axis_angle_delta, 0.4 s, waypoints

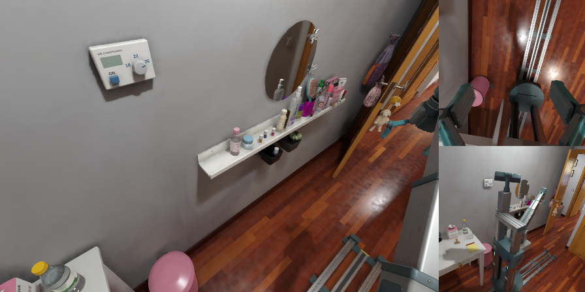R 721 234 1204, 7 7 -100, 18 -98 -5, 96. Base. Head 52 42. Camera 5 236 1593, 46 59 -67, 79 -61 0

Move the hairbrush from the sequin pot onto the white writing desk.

position: 0.1 0.0 -0.1; rotation: -0.17 0.99 0.02 0.1
base: 11.9 -0.3 0.0
